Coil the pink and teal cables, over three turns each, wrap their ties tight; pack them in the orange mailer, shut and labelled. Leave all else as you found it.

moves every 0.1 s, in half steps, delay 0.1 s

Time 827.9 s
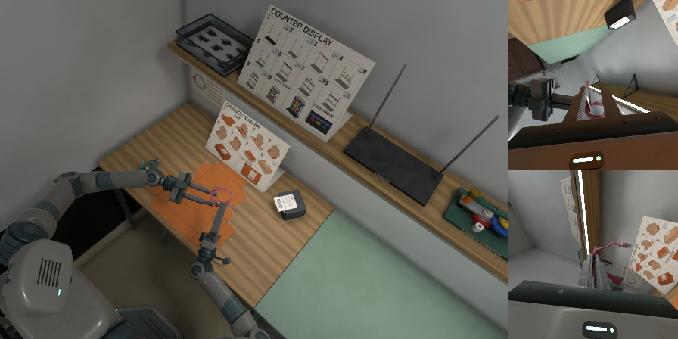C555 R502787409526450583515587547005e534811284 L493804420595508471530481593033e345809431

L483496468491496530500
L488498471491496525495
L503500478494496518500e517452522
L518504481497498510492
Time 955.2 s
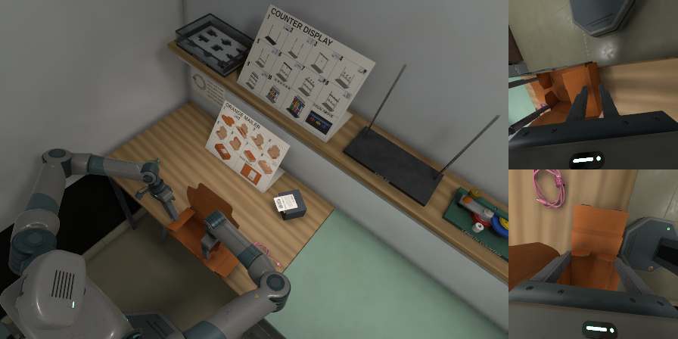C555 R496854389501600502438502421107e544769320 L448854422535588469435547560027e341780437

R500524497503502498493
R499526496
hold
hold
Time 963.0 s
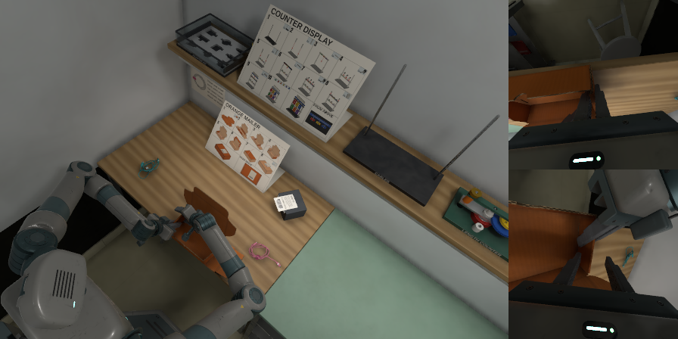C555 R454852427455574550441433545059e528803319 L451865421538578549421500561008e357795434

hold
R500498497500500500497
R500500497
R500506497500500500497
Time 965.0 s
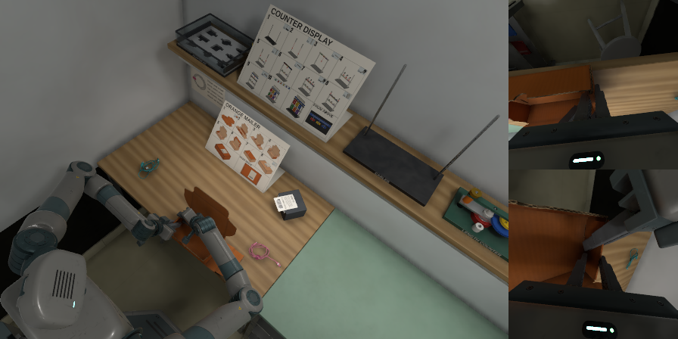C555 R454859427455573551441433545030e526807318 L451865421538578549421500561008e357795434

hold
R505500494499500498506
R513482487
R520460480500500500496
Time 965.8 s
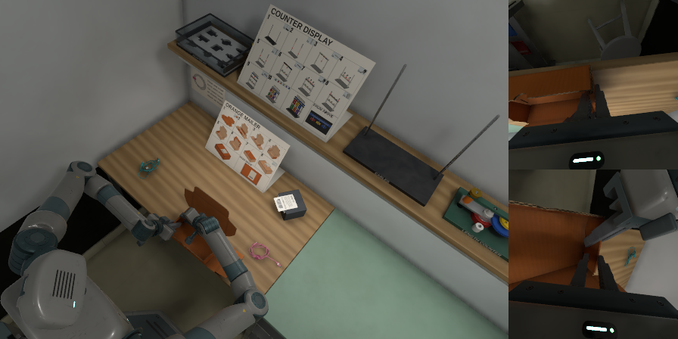C555 R458853423454574550441433545022e531804316 L451865421538578549421500561008e357795434

R475480517
R474492518500500500494
R480502513
R489506506500500500497
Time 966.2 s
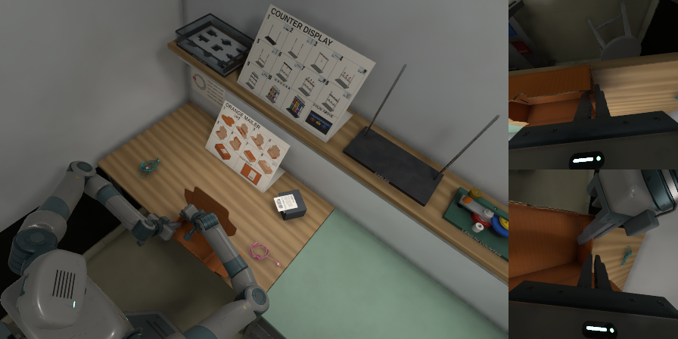C555 R456849425454574549441433546006e530801319 L451865421538578549421500561008e357795434

R497508500
hold
hold
hold
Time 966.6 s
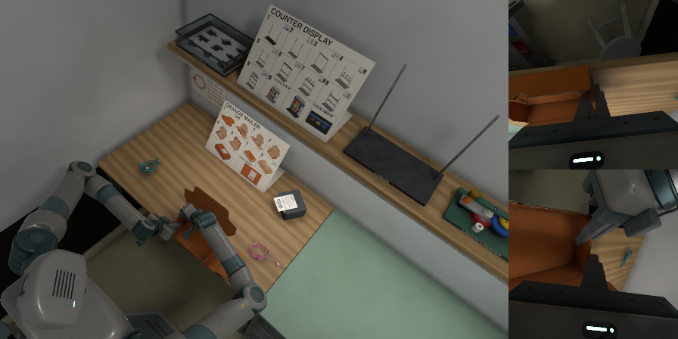C555 R454850426454574549441433546000e528802320 L451865421538578549421500561008e357795434

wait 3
R499496498
hold
hold
R500500497
R500504497
R499510498
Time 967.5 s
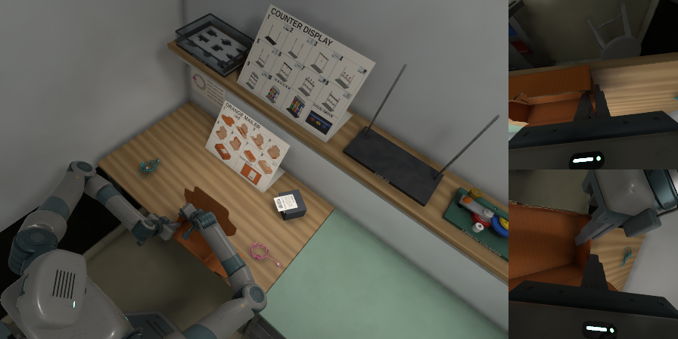C555 R454850427454574549441433546000e528802320 L451865421538578549421500561008e357795434

R499512498
R498512497
R499512496
R499518496
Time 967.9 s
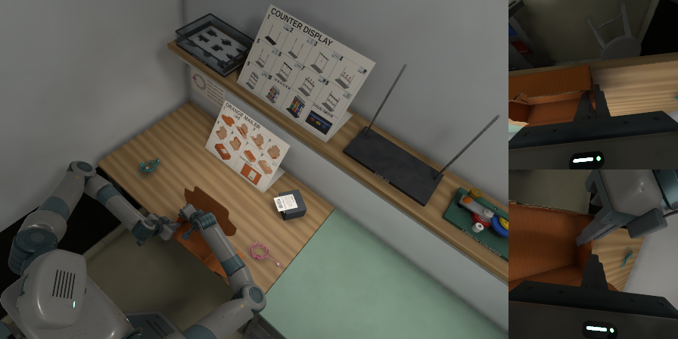C555 R454851427454574549441433545000e528803320 L451865421538578549421500561008e357795434

R500522497
R500526497499498498500
R500530497
R500536497
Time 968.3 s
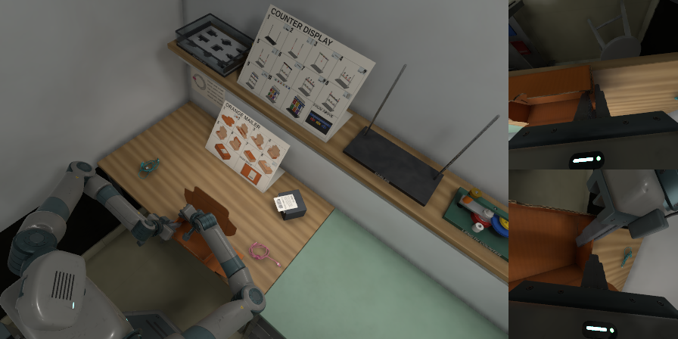C555 R454852427453573550442432544000e528803319 L451865421538578549421500561008e357794434

R500540497
R500542497
R500500500499500498500 L500500500
R500498497498500497500
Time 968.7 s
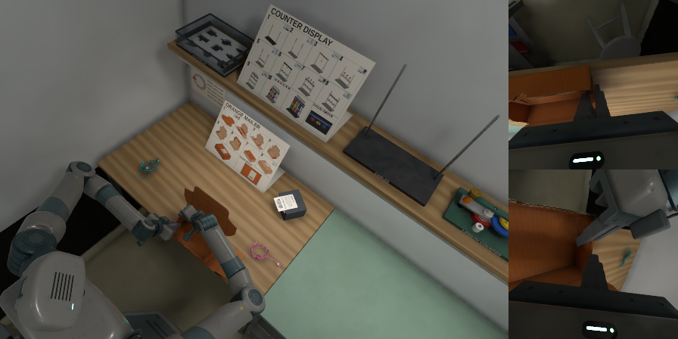C555 R454852427452572550442431543000e527804319 L451865421537578549421500561008e357794434

hold
hold
hold
R500500497
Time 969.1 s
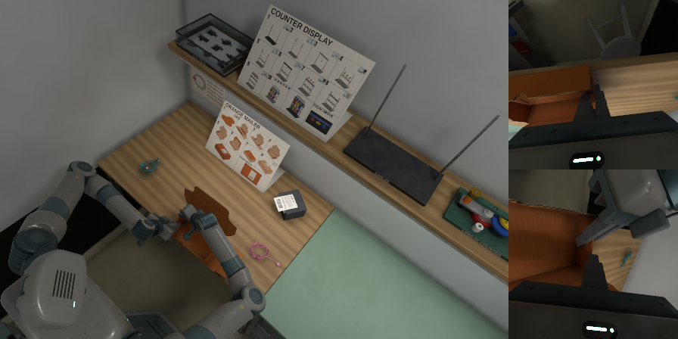C555 R454852427452573549442432544000e528804319 L451865421538578549421500561008e357795434

R499500496499502498500
hold
hold
R499500496499500498500
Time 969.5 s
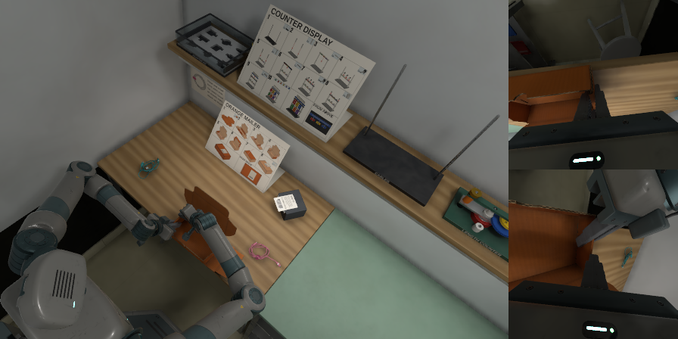C555 R454852427453573549442432545000e528804319 L451865421538578549421500561008e357794434

L500500500
hold
hold
L500498497
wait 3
L500498497500500500505
hold
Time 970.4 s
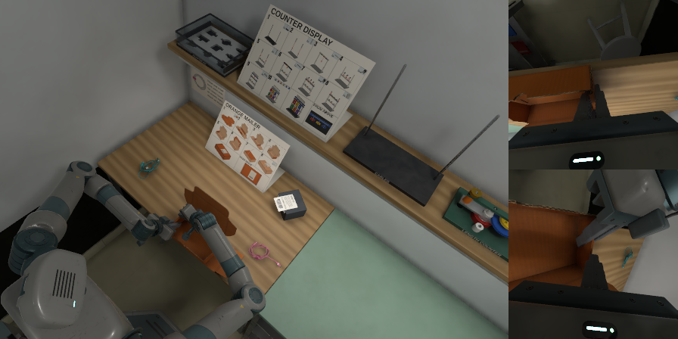C555 R454852427454574549441433545000e528803320 L451865421538578549421500561008e357795434

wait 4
R500504497
R500510497
R500516497
R500522497
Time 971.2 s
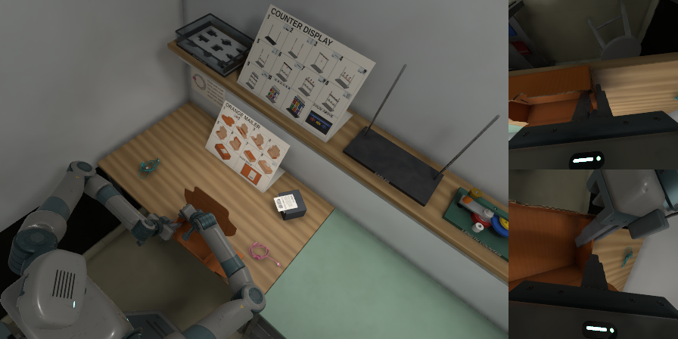C555 R454852427453574549441433545000e528804320 L451865421538578549421500561013e357794434

R500528497
R500532497 L500500500
R500534497
hold
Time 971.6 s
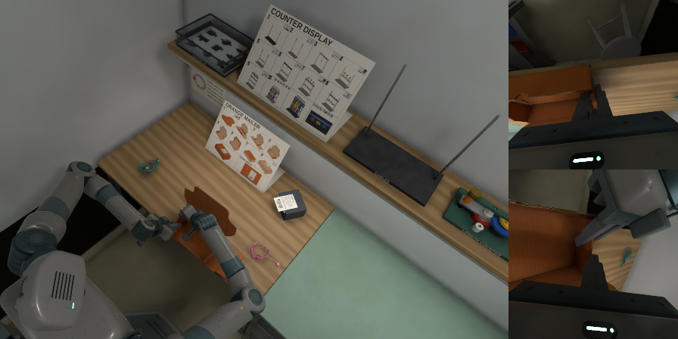C555 R454852427453572550442432544000e527804319 L451864421538578549421500561013e357794434

hold
R502532496496500495500
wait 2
R502514496
R504498495
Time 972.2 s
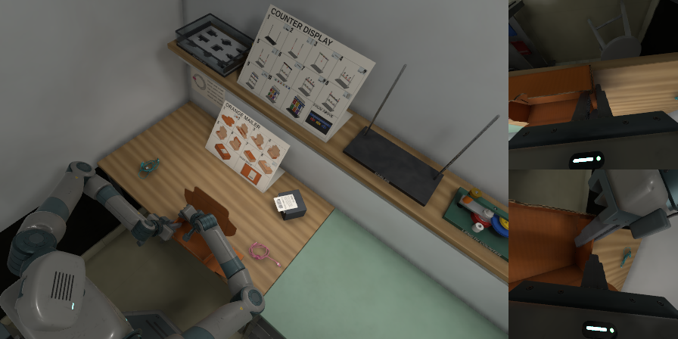C555 R454852427452572550442431544000e527805319 L451865421538578549421500561013e357795434

R510478490
R516460485
R515458483
L499496496500500500497
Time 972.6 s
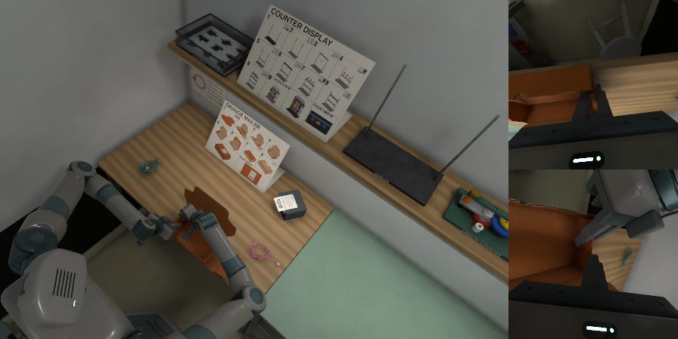C555 R455850426453574549441433545000e529803319 L451865421538579549421500561014e357795434

L499498496500500500496
hold
L500500500500500500503
hold
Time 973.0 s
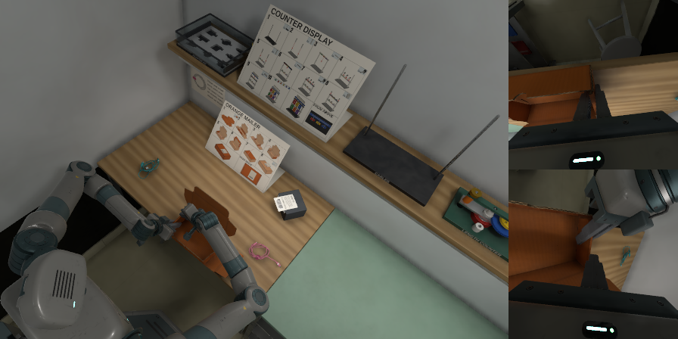C555 R456847425454574549441433545000e530801318 L451865421538579549421500561010e357794434

L500498497
hold
R500498497 L500498497501500502497
L500498497501500502509
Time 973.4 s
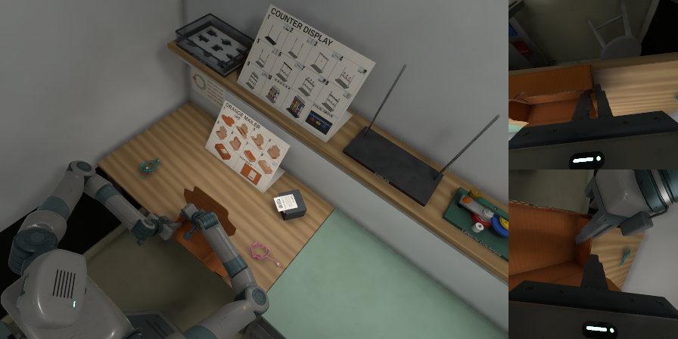C555 R456847425454574549441433545000e530801318 L451865421538579549421500561014e357794434

hold
hold
L500498497500500500513
hold
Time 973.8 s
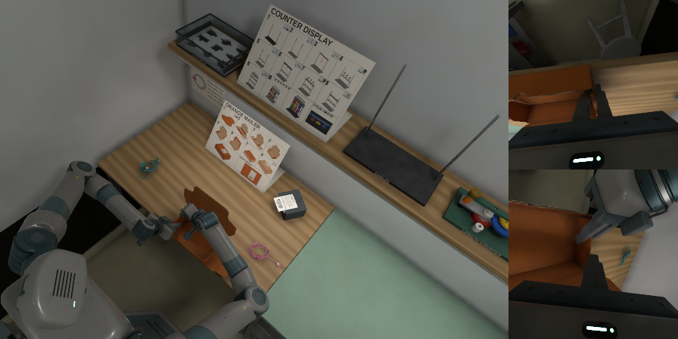C555 R456847425454574549441433545000e530801318 L451865421538579549421500561013e357794434

hold
hold
R535484470497496502530
R570472440494492505540
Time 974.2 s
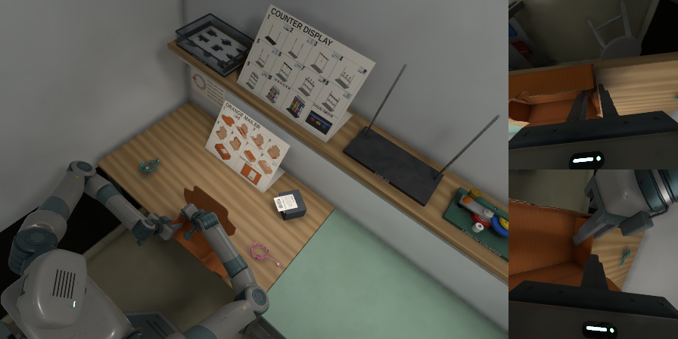C555 R456847425454574549441433545000e530801318 L451865421538579549421500561026e357794434

R599466415491484502540e576458431
R602474403491476495540
R597486397492462473540
R593496395493448452530 L498496497
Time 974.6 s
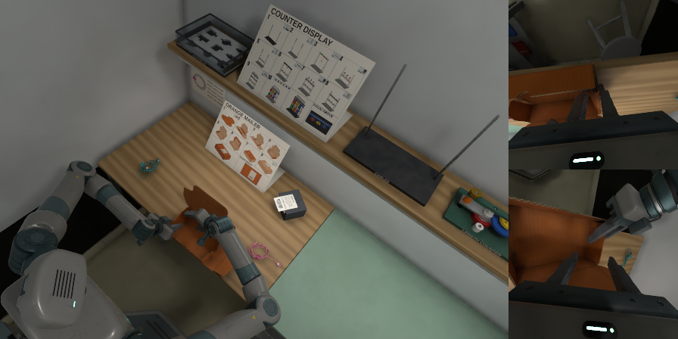C555 R470842413450576542438435543080e541796308 L451865421538579549421500561026e357794434

R583500402495438438500 L486478485
R573502415495434435500 L478454474500500500490
R555504434499426443500 L475432471494500505490
R539504449497420451500e503440536 L484422479487500510490e510452523
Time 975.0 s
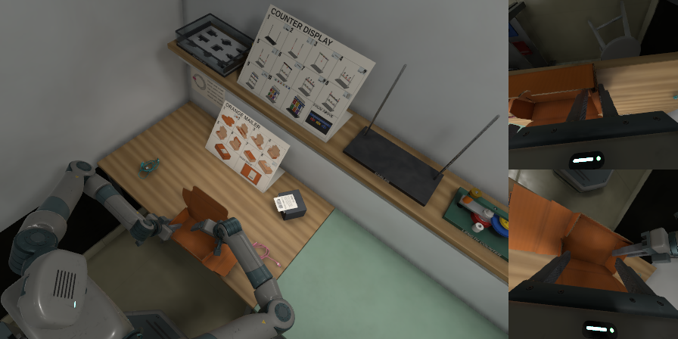C555 R485842397465590526411459520110e549784304 L449862419538579549421500561024e356794434

R527506463496414460500e494448545 L501432502485500514492e519440528
R522508473495414464503e487452551 L519450521483500514492
R521510478494414467500 L526474530487500510495
R521512484494414467500 L524490527494500505495
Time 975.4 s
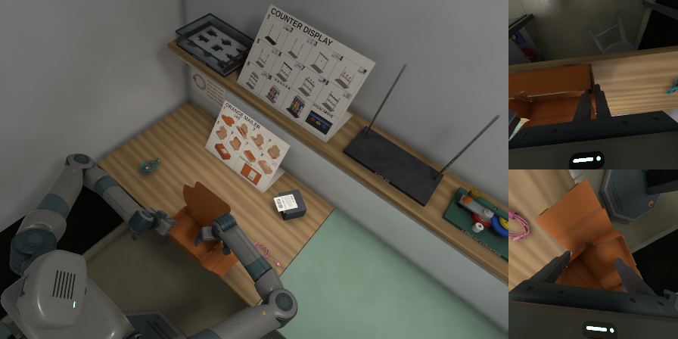C555 R491844389481598511405485474111e549774310 L448851418532585543421499561010e358785438

R524522489494412469500 L514502517498500501495
R525534490492416473500 L506504511502498499495
R521538494494438482500 L501504507500496497500
R512536493
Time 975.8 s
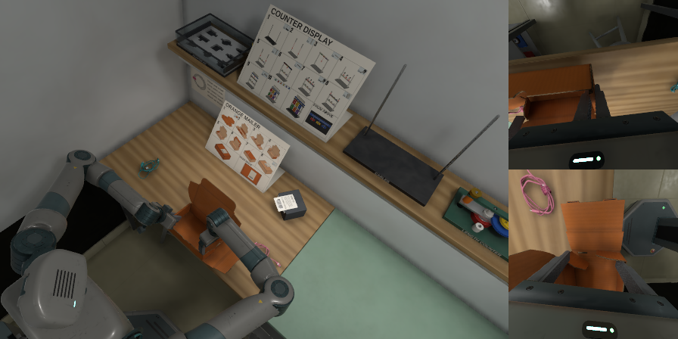C555 R494847388496600502428499431113e546770318 L452850422530587540422498563009e360783439

R511530489
hold
hold
hold
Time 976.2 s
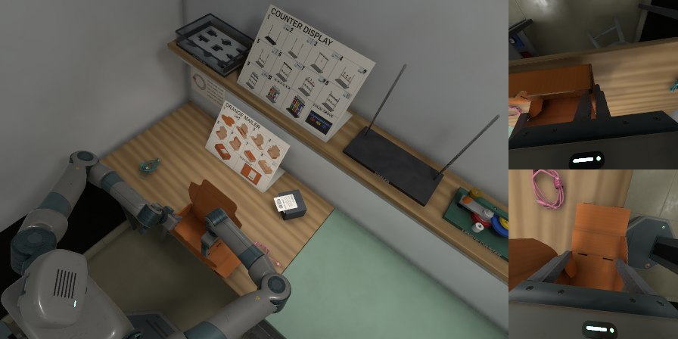C555 R496851388500600500437499422112e544771319 L452851422529587541422497562009e361783439

hold
hold
hold
R499510496 L502494499
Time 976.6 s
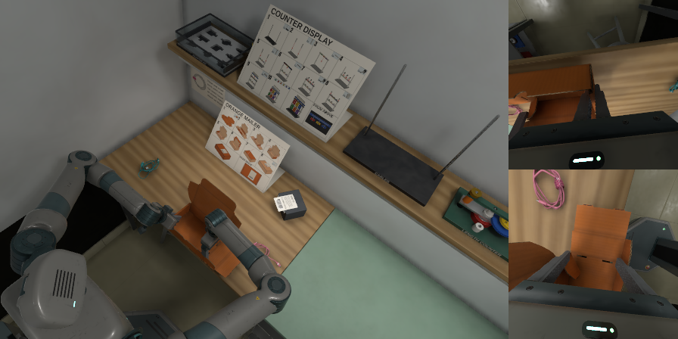C555 R496852388500600500438500421112e544771319 L452851422529587541421497562008e361783439

R499516496
R499522496
R499520496500500500490
R499518496502500499490
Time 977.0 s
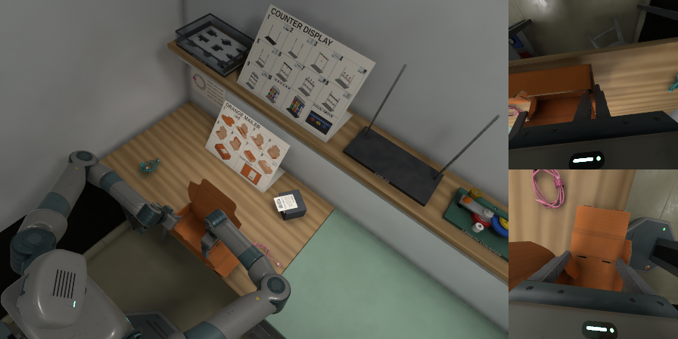C555 R496853388500600500439500421112e544772319 L451851422528586542421496562009e361783439

R500514497502500499490
R500510497502500499497
R502508499502500499496
R500508497
